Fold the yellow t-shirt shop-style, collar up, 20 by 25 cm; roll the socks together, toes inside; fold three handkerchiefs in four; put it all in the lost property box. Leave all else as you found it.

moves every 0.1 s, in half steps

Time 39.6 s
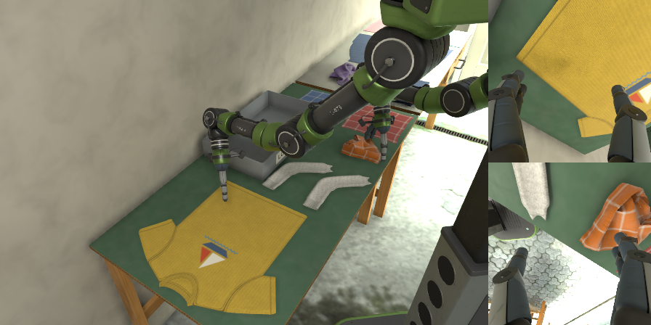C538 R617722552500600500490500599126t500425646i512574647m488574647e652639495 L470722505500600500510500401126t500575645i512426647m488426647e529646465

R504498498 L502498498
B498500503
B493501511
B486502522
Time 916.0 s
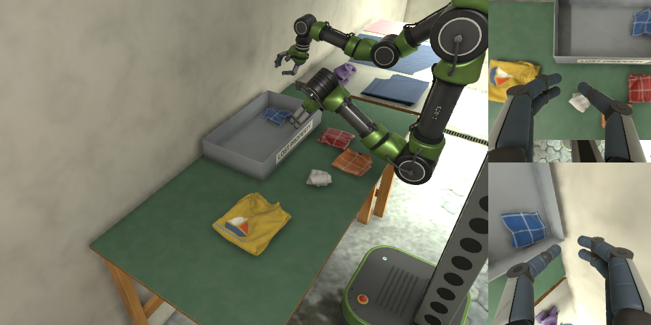C538 R531682651444571542446430546025t500478646i512521646m488521647e624640587 L540678534462588528563503578025t500521646i512480647m488479647e612669461

R472490530509496507500 L596502542487496476500
R472490532509498507500 L596500544487496477500
R470490532509498507500 L594500544485498478500
R470490532507498507500 L593500546485498478500
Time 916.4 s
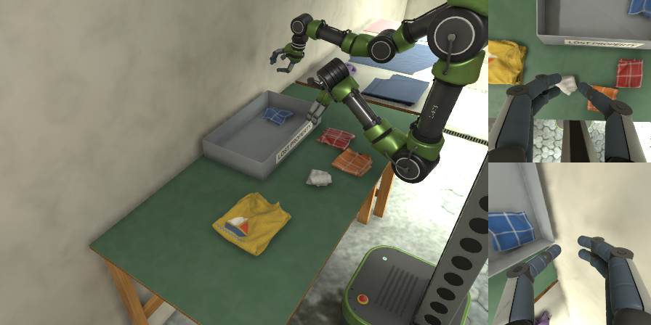C538 R526681657440567545448425542025t500478646i512521646m488521647e621636589 L556679541473594519561501579025t500521646i512480647m488479647e612669462

R470490530507498507500 L591502549485498478500
R472490530507498507500 L589502549487498477500
R473490528507498507500 L583502548487496477500
R482492520 L561500534
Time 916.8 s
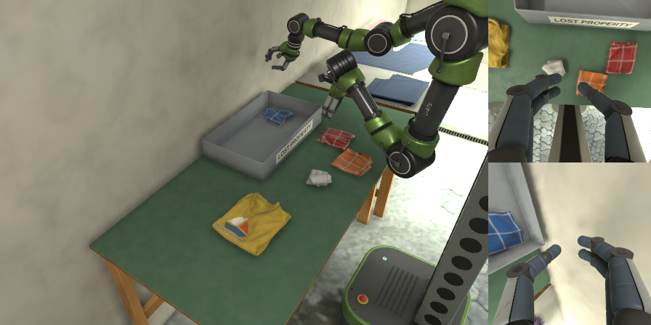C538 R521680662437563547450422538025t500478646i512521646m488521647e618630592 L570679549485598511560501580025t500521646i512480647m488479647e610669467

L535500518495498491500
hold
hold
hold
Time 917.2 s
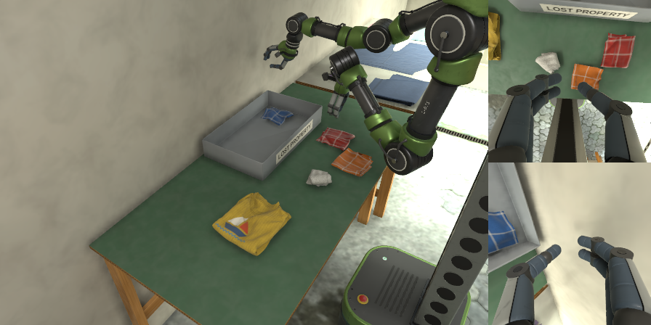C538 R520679664437561547451421537025t500478646i512521646m488521647e617628593 L575680551489599508559500580025t500521646i512480647m488479647e609669469

hold
hold
R502498498
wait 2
R503500496 L502502498
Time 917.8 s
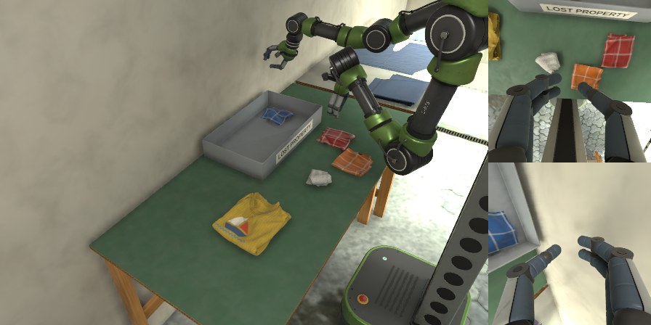C538 R520679664437561547451421537025t500478646i512521646m488521647e617628593 L574680551489599508560500580025t500521646i512480647m488479647e609669469

R504508498e498506500 L502508498e499510504
R504520498e496518501 L502520498e497522504
R502534498e496532501 L502534500e497538504
R502546498e496542501 L502548500e498548502
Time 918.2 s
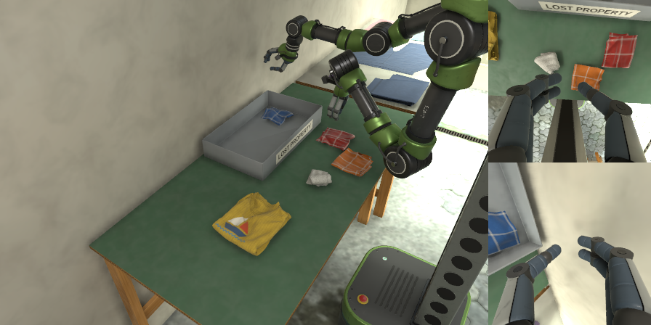C538 R520683664437561547451421537025t500478646i512521646m488521647e617631593 L575683551489599508560500580025t500521646i512480647m488479647e609671469

R502558498e496548501 L502560500e500554500
R502564498e496550501 L502566498e502556498
R504564498e496550502 L502566498e502556498
R502556498e496550502 L502558498e498554500
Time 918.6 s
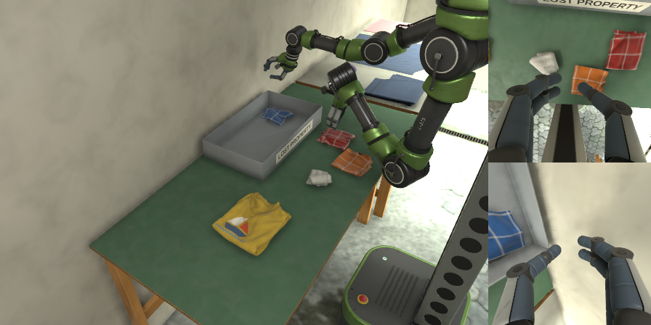C538 R520694664437562547451421537025t500478646i512521646m488521647e617640593 L575694551489599508559500580025t500521646i512480647m488479647e609680468

R502552498e496550502 L502554498e498554502
R502552498e496550502 L502552498e497556504
R502552498e496552501 L502554498e498556502
R502554498e496552501 L500556498e498556502
